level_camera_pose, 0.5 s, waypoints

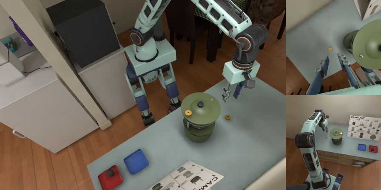R 249 642 449, -1 100 -1, -97 -1 -26, 37. Base. Camera 1706, -16 77 62, 98 20 0
R562661362499600499403499474037 B500500500

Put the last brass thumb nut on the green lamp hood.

R567695364500600499426499432037
